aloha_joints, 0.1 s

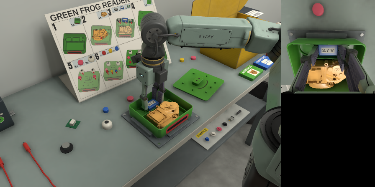R joints 63 102 -78 119 -74 94 50, 635 -11 38, 1 0 -100, 13 -99 0, 44. Torso joints 547. Camera 162 342 555, 64 -42 -64, -56 -83 -1
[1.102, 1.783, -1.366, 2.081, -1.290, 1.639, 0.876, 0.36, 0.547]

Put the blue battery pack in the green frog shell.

[1.100, 1.771, -1.389, 2.086, -1.307, 1.627, 0.876, 0.27, 0.546]
